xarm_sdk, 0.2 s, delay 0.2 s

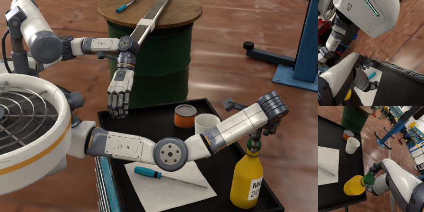R 531 -402 1139, 1 3 -100, 78 63 2, 30, tips 14 23 124, 23 68 126, 5 68 125, -10 43 56, -22 42 51. L 345 24 1083, 0 -20 -98, 83 55 -11, 53, tips 15 -13 124, 21 -81 126, 4 -80 125, -13 -80 121, -27 -82 109. Camera -227 -941 1829, 51 67 -54, 80 -59 3
right.set_servo_cartesian([530.8, -402.5, 1138.9, 178.7, -0.8, 128.9])
right.set_gripper_position(269)
right.move_thumb(13.5, 22.8, 124.4)
right.move_index(23.2, 67.9, 125.5)
right.move_middle(5.2, 68.2, 125.5)
right.move_ring(-10.2, 42.8, 55.9)
right.move_little(-22.1, 42.2, 50.9)
left.set_servo_cartesian([344.7, 24.3, 1083.2, -173.5, 9.4, 124.9])
left.set_gripper_position(465)
left.move_thumb(15.0, -12.9, 124.0)
left.move_index(21.3, -80.6, 125.5)
left.move_middle(3.7, -80.3, 125.3)
left.move_ring(-12.9, -80.4, 121.4)
left.move_little(-27.2, -82.2, 108.8)

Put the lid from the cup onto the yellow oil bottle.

right.set_servo_cartesian([530.8, -402.7, 1138.8, 178.7, -0.8, 128.9])
right.set_gripper_position(136)
right.move_thumb(18.5, 62.7, 108.4)
right.move_index(20.3, 44.8, 116.6)
right.move_middle(4.9, 47.8, 116.2)
right.move_ring(-10.6, 42.2, 55.7)
right.move_little(-21.7, 42.2, 50.8)
left.set_servo_cartesian([345.2, 27.6, 1085.2, -173.3, 9.1, 125.5])
left.set_gripper_position(466)
left.move_thumb(15.2, -12.4, 123.9)
left.move_index(21.3, -81.1, 125.2)
left.move_middle(3.8, -80.4, 125.3)
left.move_ring(-12.9, -80.1, 121.7)
left.move_little(-27.2, -82.4, 108.8)
